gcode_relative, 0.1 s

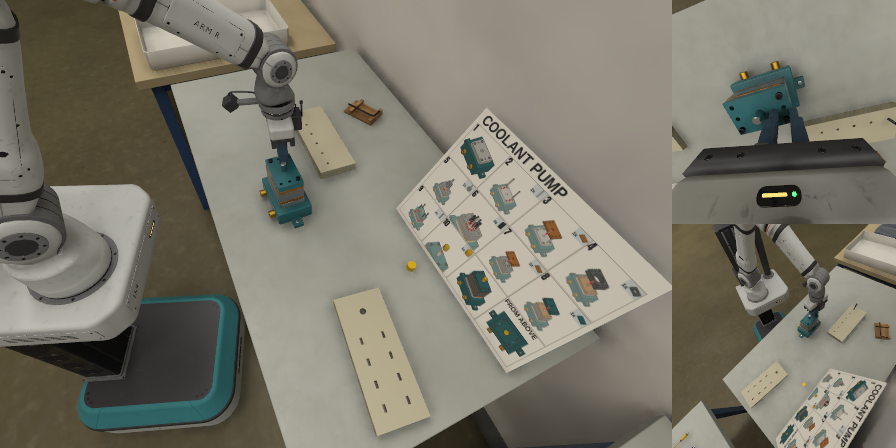R 482 212 125, 1 0 -100, -15 99 0, 16. Base. Camera 526 -362 693, 9 56 -83, 100 -8 5

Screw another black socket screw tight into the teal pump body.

G91 G1 X5.9 Y3.3 Z0.1 A0.0 B0.0 C0.0 S14.3
